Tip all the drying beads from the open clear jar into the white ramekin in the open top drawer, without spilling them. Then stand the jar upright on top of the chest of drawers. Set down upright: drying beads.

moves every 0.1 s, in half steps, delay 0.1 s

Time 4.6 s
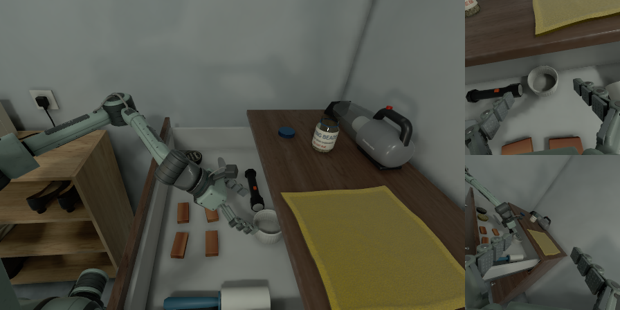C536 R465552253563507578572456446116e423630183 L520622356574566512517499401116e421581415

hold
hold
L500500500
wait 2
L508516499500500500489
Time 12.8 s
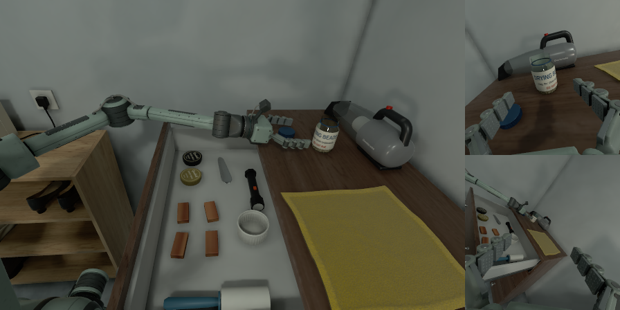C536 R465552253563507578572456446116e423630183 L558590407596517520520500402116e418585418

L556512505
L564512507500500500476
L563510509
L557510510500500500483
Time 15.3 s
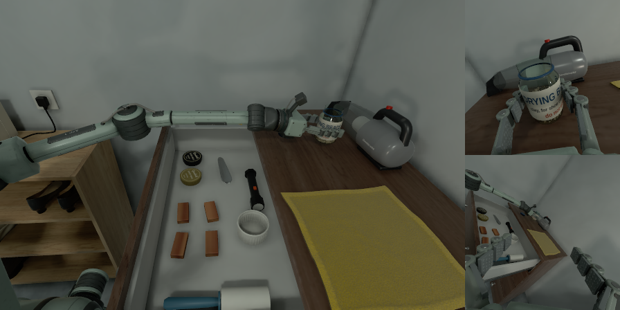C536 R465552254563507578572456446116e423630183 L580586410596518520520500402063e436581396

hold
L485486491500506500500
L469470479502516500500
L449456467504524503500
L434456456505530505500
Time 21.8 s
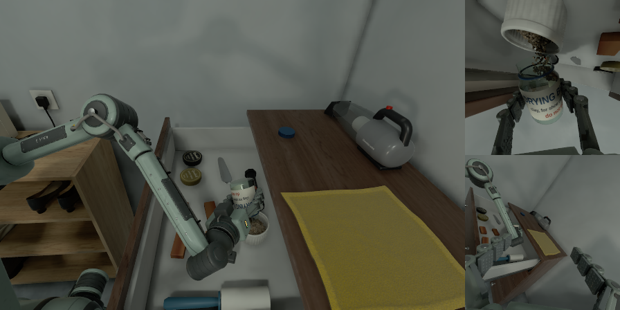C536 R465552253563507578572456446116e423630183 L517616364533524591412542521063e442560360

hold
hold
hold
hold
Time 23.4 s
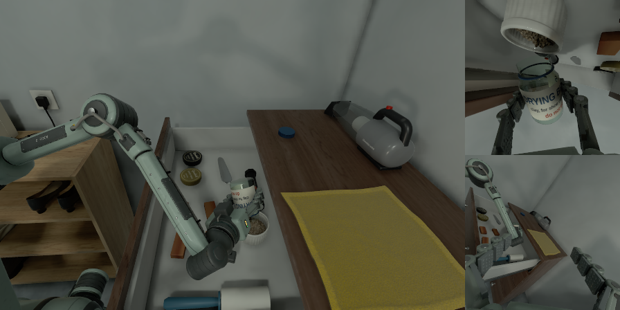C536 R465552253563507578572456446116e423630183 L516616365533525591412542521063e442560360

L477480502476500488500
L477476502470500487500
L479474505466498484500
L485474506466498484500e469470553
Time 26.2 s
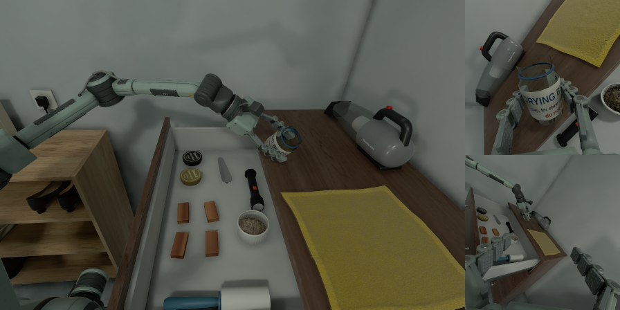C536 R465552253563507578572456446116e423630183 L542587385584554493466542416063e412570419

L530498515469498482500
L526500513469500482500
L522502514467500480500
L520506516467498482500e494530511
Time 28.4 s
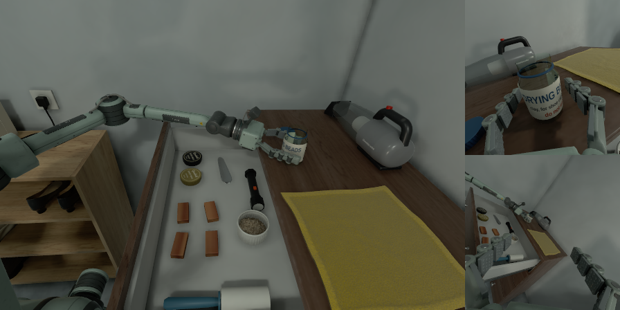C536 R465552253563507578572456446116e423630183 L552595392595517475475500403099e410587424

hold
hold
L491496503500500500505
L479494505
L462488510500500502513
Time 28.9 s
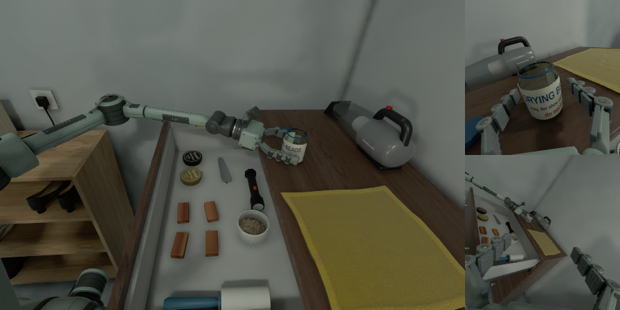C536 R465552253563507578572456446116e423630183 L551595392595517475475500403099e408586425

L449484514
L438476516501500504507
L435472515502500511500
L430462517505500519500
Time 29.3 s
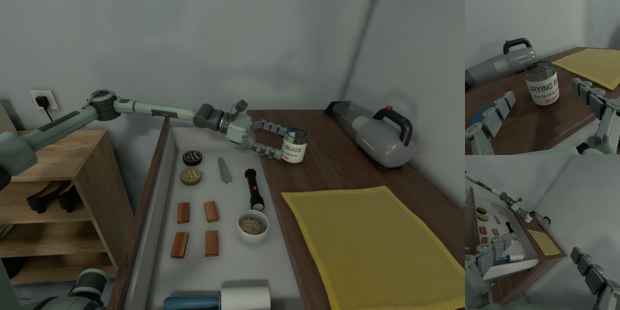C536 R465552253563507578572456446116e423630183 L541591395595519476475500403115e400585430

L428454518506502525500
L426448518507502530500
L424446517509502532500e473462504
L431452515509500530500e480466501
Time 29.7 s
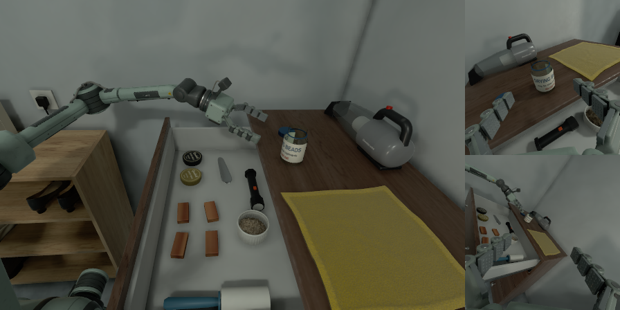C536 R465552254563507578572456446116e423630183 L523580399589539477475500403116e388579434

L447462513506500525500
L468478507503502517500
L487490502
hold
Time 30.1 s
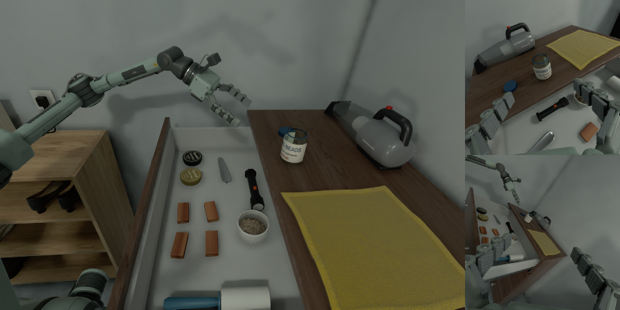C536 R465552253563507578572456446116e423630183 L513574402583552479475500403116e387576433

hold
hold
hold
L500500500
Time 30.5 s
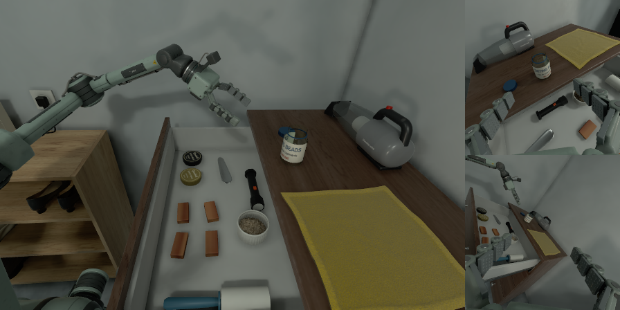C536 R465552253563507578572456446116e423630183 L513573402582553478475500403116e387576433

hold
hold
hold
hold
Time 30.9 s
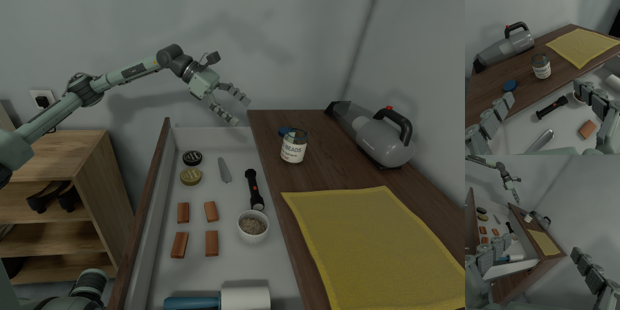C536 R465552253563507578572456446116e423630183 L513573402582553478475500403116e387576433

done
